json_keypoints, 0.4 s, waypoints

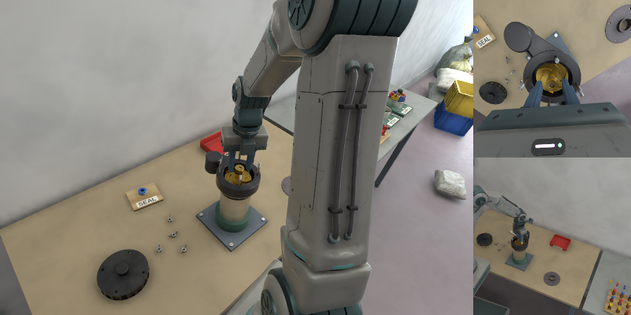R 387 -248 1020, 0 0 -100, -60 -80 0, 38. Base. Camera 65 210 1529, 45 -61 -65, -75 -66 10
{"arm": {"points": [387.0, -248.5, 1139.5, 404.7, -225.0, 1019.7, 370.2, -271.3, 1019.4]}, "base": [0.0, 0.0, 0.000]}

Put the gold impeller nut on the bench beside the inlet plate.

{"arm": {"points": [386.8, -248.4, 1139.7, 416.2, -250.0, 1019.8, 358.6, -245.7, 1019.6]}, "base": [0.1, 0.0, 0.000]}
